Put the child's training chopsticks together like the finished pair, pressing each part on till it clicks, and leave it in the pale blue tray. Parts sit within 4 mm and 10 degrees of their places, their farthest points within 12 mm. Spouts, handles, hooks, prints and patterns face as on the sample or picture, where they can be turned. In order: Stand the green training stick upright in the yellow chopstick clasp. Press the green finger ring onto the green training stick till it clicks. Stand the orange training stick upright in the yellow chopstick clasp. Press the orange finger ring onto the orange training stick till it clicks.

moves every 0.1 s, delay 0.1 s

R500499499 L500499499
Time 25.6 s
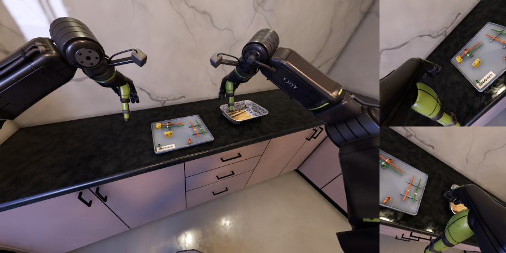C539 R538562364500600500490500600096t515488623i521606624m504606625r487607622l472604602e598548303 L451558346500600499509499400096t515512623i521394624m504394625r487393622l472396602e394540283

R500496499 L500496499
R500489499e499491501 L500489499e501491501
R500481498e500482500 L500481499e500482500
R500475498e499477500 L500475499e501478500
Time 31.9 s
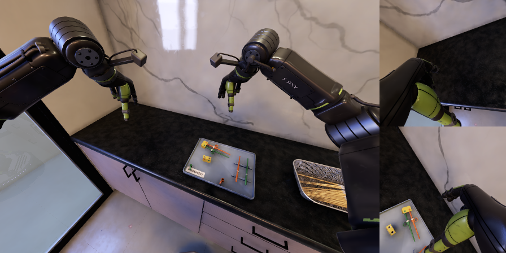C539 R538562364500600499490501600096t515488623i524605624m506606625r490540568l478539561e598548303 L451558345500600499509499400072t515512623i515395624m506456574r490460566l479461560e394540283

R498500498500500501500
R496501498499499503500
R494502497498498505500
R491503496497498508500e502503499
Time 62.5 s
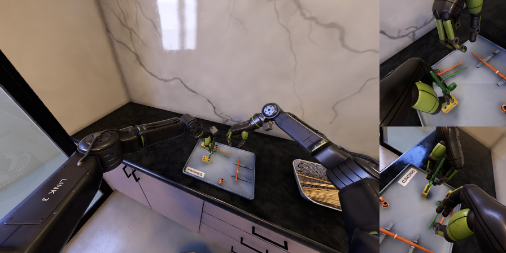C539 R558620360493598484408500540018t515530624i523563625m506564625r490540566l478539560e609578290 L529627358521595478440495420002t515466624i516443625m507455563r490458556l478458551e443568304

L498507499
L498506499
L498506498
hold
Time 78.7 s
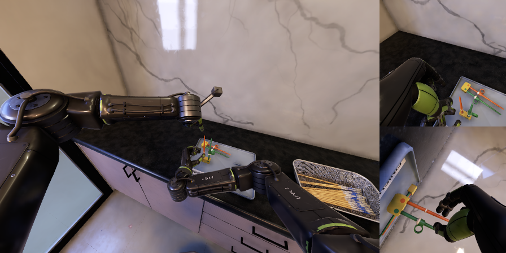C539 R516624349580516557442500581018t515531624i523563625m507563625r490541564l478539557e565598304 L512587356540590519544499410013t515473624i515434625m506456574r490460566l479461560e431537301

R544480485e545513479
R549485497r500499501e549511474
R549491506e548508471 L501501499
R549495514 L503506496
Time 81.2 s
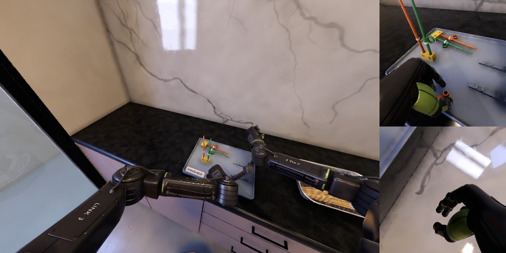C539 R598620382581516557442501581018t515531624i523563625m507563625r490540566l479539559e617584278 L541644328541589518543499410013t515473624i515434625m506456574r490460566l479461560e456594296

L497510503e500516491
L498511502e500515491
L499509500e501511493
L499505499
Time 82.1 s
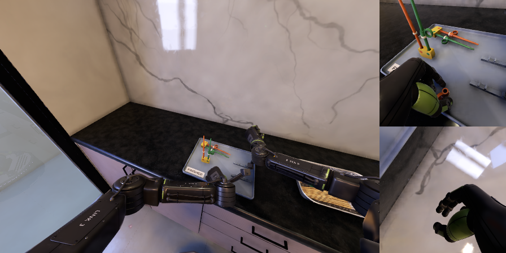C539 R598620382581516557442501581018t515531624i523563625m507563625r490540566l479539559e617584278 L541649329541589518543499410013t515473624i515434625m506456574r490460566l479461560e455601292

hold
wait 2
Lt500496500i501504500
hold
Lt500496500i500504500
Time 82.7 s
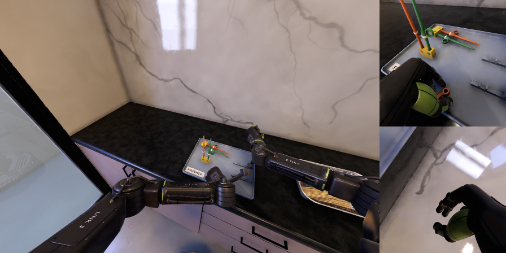C539 R598620382581516557442501582018t515531624i523563625m507563625r490540566l479539559e617584278 L541649329541589519544499410012t515472624i515434625m506456574r490460566l479461560e456602291

Lt500496500i500504500
Lt500496500
Lt499496500i500504500
Lt499496500i500504500
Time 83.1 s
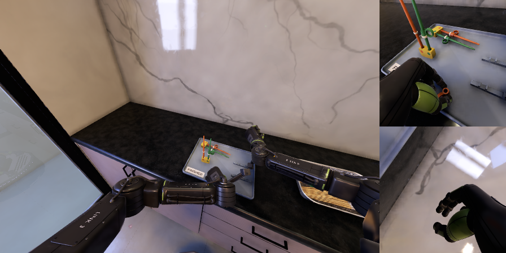C539 R598620382581516557442501581018t515531624i523563625m507563625r490540566l479539559e617584278 L541649329541589519543499410004t516467624i516440625m506456574r490460566l479461560e456602291

Lt499499500i500501500
Lt500495498i501505498m500500499r500500499l500500499
L499499499t501491497i502509497m500500497r500500497l500500497
L499495499i501508497l501500497
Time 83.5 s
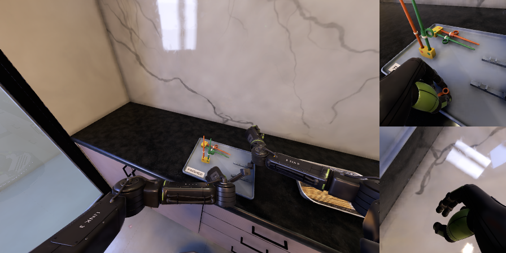C539 R598620382581516557442501581018t515531624i523563625m507563625r490540566l479539559e617584278 L541649329541589519544499410002t515466624i516441625m506456574r490460565l479461559e456602291

L499489499t500495499i500504499m500500497r500500497
L499485499m500500497r500500497l501500497
L499484499m500500497
L499487499t501495498m500500497r500499498
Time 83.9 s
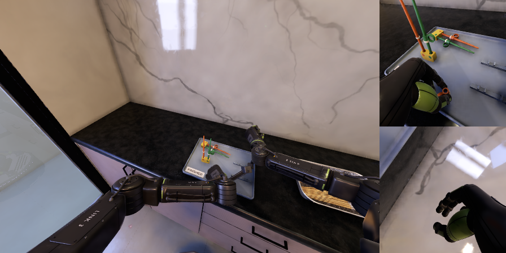C539 R598620382581516557442501581018t515531624i523563625m507563625r490540566l479539559e617584278 L541644329541589519544499410002t515465624i516441625m506456570r491460561l480461556e455601292

Lm500500497l500499499
hold
Lt501496499r499499499
hold
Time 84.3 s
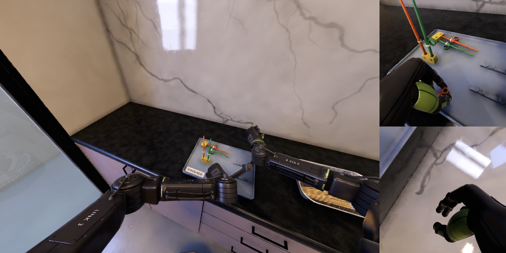C539 R598620382581516557442501581018t515531624i523563625m507563625r490540566l479539559e617584278 L541642329541589519544499410002t516465624i516441625m506456567r491459560l479460554e455600293

L498494500500502500500l500499499
L497484503500504500500
L494473508500507500500
L493464511501512500500e482478514
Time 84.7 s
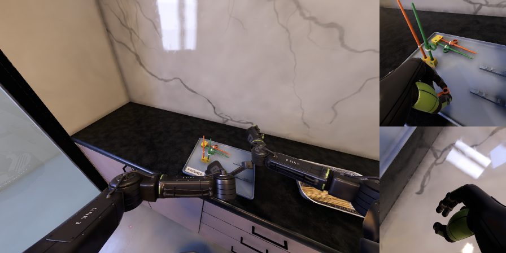C539 R598620382581516557442501581018t515531624i523563625m507563625r490540566l479539559e617584278 L540638330542589517540499408002t516466624i516441625m506456566r490459559l479459553e454599294

L491457514501515500500e477472515
L490452516501517500500e476470514
L489450517500518499500e475470512
L488452518500518499500e476471509
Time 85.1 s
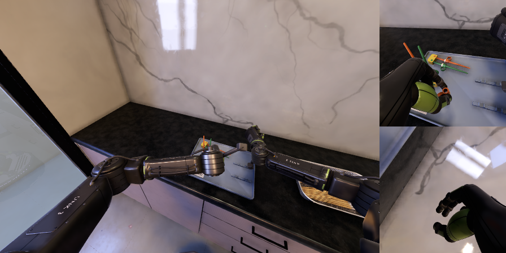C539 R598620382581516557442501581018t515531624i523563625m507563625r490540566l479539559e617584278 L537619336544589508517500402002t516466624i516441625m506456566r490459559l479459553e445588299

L487454520501518500500
L485459522501519500500
L484466521501519500500
L484473520501518499500
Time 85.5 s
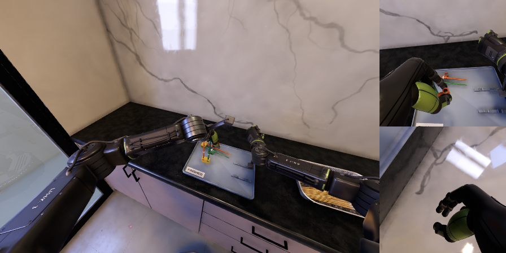C539 R599621382581516557442501581018t515531624i523563625m507563625r490540566l479539559e618584278 L531601345545589496489501401002t516466624i516441625m506456566r490459559l479459553e434576303

L484480520501518499500
L484487519501518499500
L484494517501519499500
L485501515501519499500
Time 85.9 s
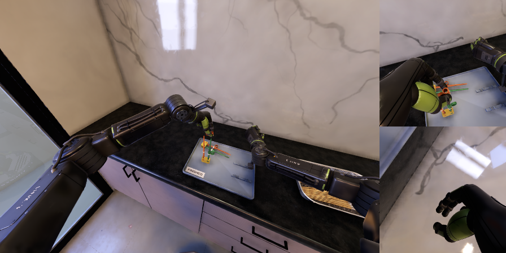C539 R599621382581516557442501581018t515531624i523563625m507563625r490540566l479539559e618584278 L525593354544588484463502407002t516466624i516441625m506456566r490459559l479459553e429571302

L487506512501518500500
L490509510501517500500t500493498i501506498m500500499r500499499
L492511507501513500500t500492498i501508497m500500498r500499498l500500499
L494512503501509500500t500491498i501509497l500499498
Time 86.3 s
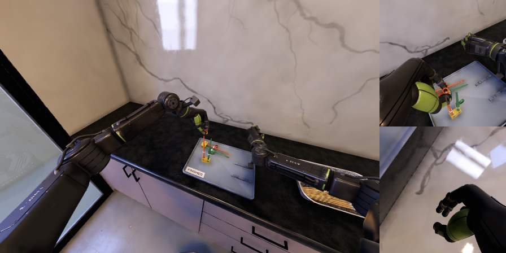C539 R599621382581516557442501581018t515531624i523563625m507563625r490540566l479539559e618584277 L520596360540588474440503420002t516465624i516441625m506456566r490458559l479459553e431572302

L496509500501505499500t501492498i501507498m500499498r500499498
Lt501495499i501504499m500500499
Lr500500501l500500501
Lm500501501
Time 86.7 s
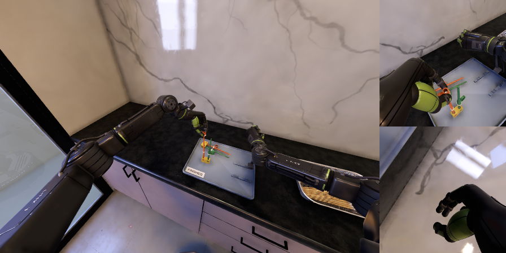C539 R599620382581516557442501581018t515531624i523563625m507563625r490540566l479539559e618584277 L519600360539588473435505424002t516465624i516441625m506455564r490457557l478458552e432575302

Ll501501501
L499501499
L499504500498499500500
L498507500
L499508499499499500500
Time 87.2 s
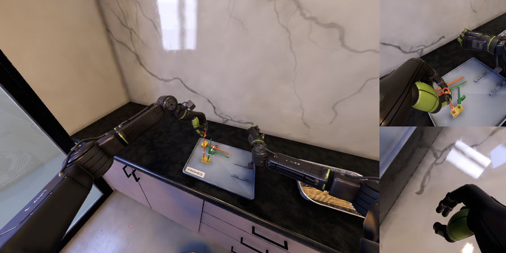C539 R599620382581516557442501582018t515531624i523563625m507563625r490540566l479539559e618584278 L519601361539588472436504423002t516466624i516441625m506456565r490458558l479459553e432575302

L499511499
L500515498
L501522498
L501529498e503512497
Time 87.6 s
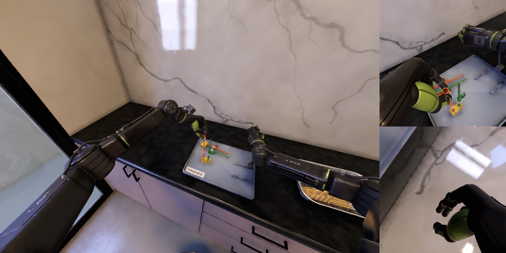C539 R599620382581516557442501582018t515531624i523563625m507563625r490540566l479539559e618584278 L519606361539587471437503423002t516466624i516441625m506456565r490458558l479459553e433578301

L501533498
L501534498
L501530498500500500500
L500522498
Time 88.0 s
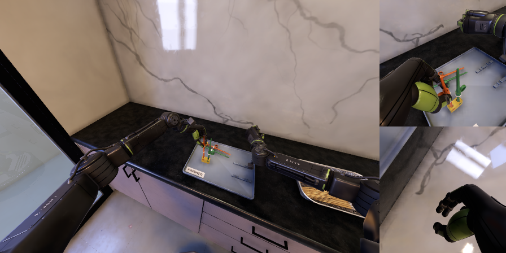C539 R599620382581516557442501581018t515531624i523563625m507563625r490540566l479539559e618584277 L520621360539587471437503423002t516466624i516441625m506456565r490458558l479459553e434585300

L499515498
L499510498500501500500
L499507499
L499507499
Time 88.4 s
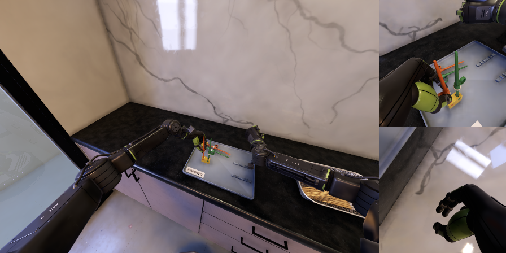C539 R599620382581516557442501581018t515531624i523563625m507563625r490540566l479539559e618584278 L520629360539587471436503423002t516466624i516441625m506456565r490458558l479459553e436588298

L499507498t500493498i500506498m500500501
Lt500492498i500507498m500499500r500500499
Lt500491497i501509497m500499499l500499499
L499505498t500490497i502510497m500499498r500499498
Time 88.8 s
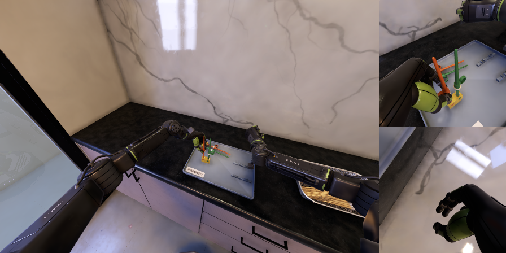C539 R599620382581516557442501582018t515531624i523563625m507563625r490540566l479539559e618584278 L520630361539587471436503423002t517465624i516441625m506456565r490458558l479459553e436589299

Lt500489496i502511496l500499499
L499506497t500480492i503520491
L500508495500501501500t502468485i506531484
L500512495t502466483i507533482
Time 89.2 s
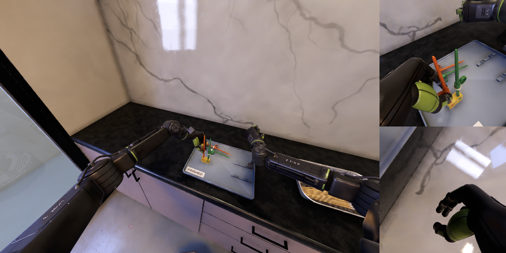C539 R599620382581516557442501582018t515531624i523563625m507563625r490540566l479539559e618584278 L520630361539587471436503423001t518465624i516442625m507455564r490457556l478458552e437589299

L499515495500501501500t502466483
L498518495499501501500
L498519495499502501500t502466482m500500499
L498521495
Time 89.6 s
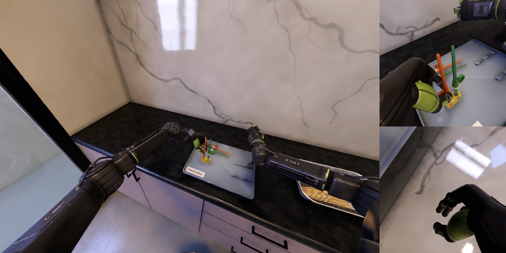C539 R599620382581516557442501582018t515531624i523563625m507563625r490540566l479539559e618584278 L521631360540587471435505424000t519464624i516442625m507455564r490457556l478458551e437590298

hold
L496518496
L496514497498499503500
L496512497
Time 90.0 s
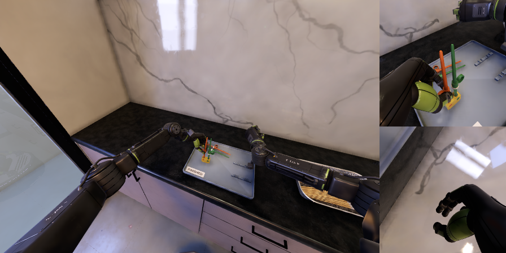C538 R599620383581516557442500582018t515531624i523563625m507563625r490540566l479539559e618584279 L521632361540587471434506425000t520463623i516442625m507455563r490457556l478458551e438591299

hold
hold
L498507497t500469485i506530484l500500499
L499502498t499475489i505525488
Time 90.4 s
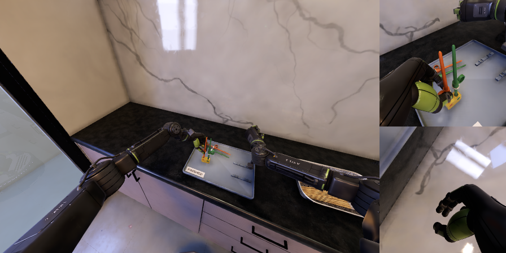C539 R599620382580516557442501581018t515531624i523563625m507563625r490540566l479539559e618584278 L521631360540587471435505424000t520463623i516442625m507455563r490457556l478458551e438591298

L499498499t498479492i503521491
L499495499t498482493i503518493
L499494498t499484494i500516494
Lt507492498i492510496
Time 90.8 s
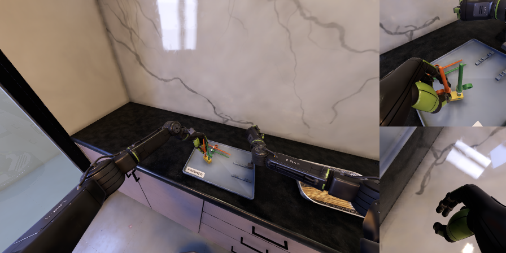C539 R599621382580516557442501581018t515531624i523563625m507563625r490540566l479539559e618584278 L521631360538587470434503424000t513462623i525443625m507455563r490457556l478458551e438589298

Lt506498500i497504499
Lm500500502r500501501l501501501
Lt501495499i500503499m500501503r500501502l501501502
hold
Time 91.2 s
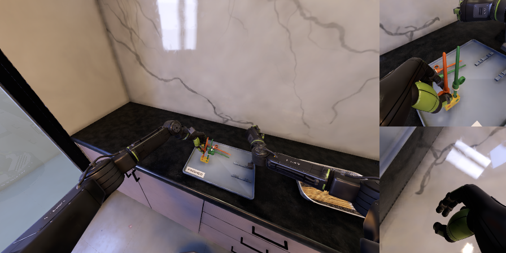C539 R599620382581516557442501581018t515531624i523563625m507563625r490540566l479539559e618584278 L521630360538587470435503424003t517465624i516441626m507455563r490457556l478458551e437589298

hold
hold
hold
Li501505498m500500501r500500501l500500501
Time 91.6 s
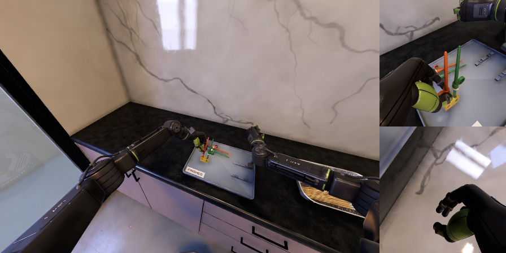C539 R599620382581516557442501582018t515531624i523563625m507563625r490540566l479539559e618584277 L521630360538587470435503424002t517465624i516440626m507456565r490458558l479459553e437589298

hold
hold
hold
hold
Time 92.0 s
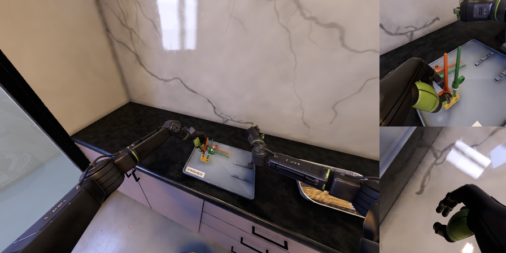C539 R599620382581516557442501581018t515531624i523563625m507563625r490540566l479539559e618584277 L521630360538587470435503424002t517465624i516440625m507456566r490458559l478459553e437589298

hold
L498500499
L497502500
L496503501
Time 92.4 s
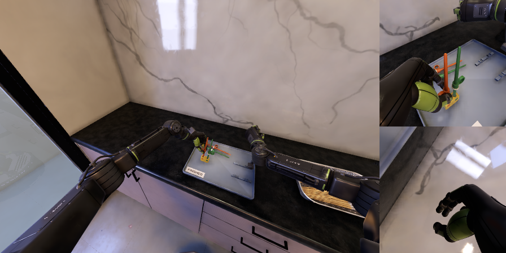C539 R599620382581516557442501581018t515531624i523563625m507563625r490540566l479539559e618584278 L521630360538587470434503425002t517465624i516440625m507456566r490458559l478459553e437589298

L496502502
L496501501
Lt501494498i501506499
Lt501493498r500500499
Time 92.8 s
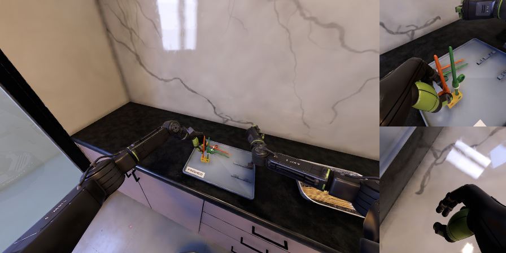C539 R599620382581516557442501582018t515531624i523563625m507563625r490540566l479539559e618584278 L519631361538587470434503425002t518465624i516440625m507456566r490458559l478459553e438589298

Lt502492497i501508498m500499498r499500498l500500499
Lt501494498i501507498
L499500499t500498499i500502499m500500499r500500501
L499499499t500501500i500498500m500501501l500500501
L499498498t499503500i499496500
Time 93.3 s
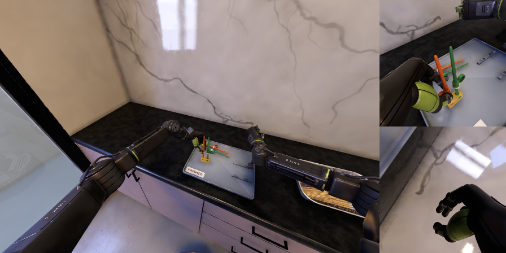C539 R599620382581516557442501581018t515531624i523563625m507563625r490540566l479539559e618584278 L519631361538587470435503424002t519465624i516441625m507455565r490458558l478459553e438589298

L499498498t500505500i500494500
L499497499t498510500i499490500m500499503r500501503l501501502
L499496499i499494500m500500504r500502503l501501504
L498492499t497505500m500500504r500502504
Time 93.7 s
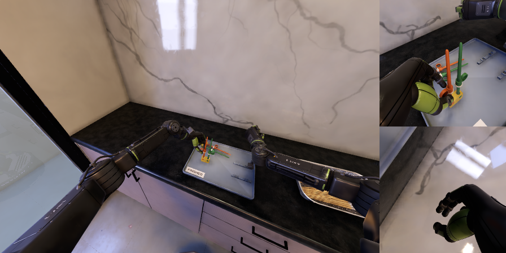C539 R599620382581516557442501581018t515531624i523563625m507563625r490540566l479539559e618584278 L519631361538587470434503424011t518471624i516434625m507456566r490458560l478459554e438589298

L496489500m500501505r500501503l500501504e497492503
L493485503l500500502
L488484506r500500502
L480487512m499500502l500500501
